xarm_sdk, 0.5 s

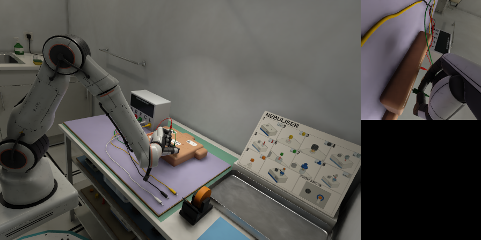R 626 -185 891, 93 -20 -31, 22 97 3, 0, tips 23 54 154, 27 78 157, 9 64 89, -14 61 79, -32 59 72. Base. Camera -98 -721 1424, 74 54 -39, 64 -75 16
arm.set_servo_cartesian([626.0, -184.7, 891.4, 174.0, 72.1, 161.4])
arm.set_gripper_position(0)
arm.move_thumb(23.1, 53.6, 154.4)
arm.move_index(26.6, 78.2, 157.1)
arm.move_middle(9.0, 63.9, 89.0)
arm.move_ring(-14.0, 61.0, 79.5)
arm.move_little(-31.5, 59.0, 72.4)
base.move(0.0, 0.0, 0.0)

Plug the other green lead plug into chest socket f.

arm.set_servo_cartesian([625.6, -183.5, 879.4, 173.9, 71.8, 161.4])
arm.set_gripper_position(2)
arm.move_thumb(28.5, 77.1, 140.9)
arm.move_index(31.6, 55.2, 141.1)
arm.move_middle(8.9, 64.0, 88.9)
arm.move_ring(-14.1, 61.3, 79.0)
arm.move_little(-31.0, 58.9, 73.2)
base.move(0.1, 0.1, 0.0)
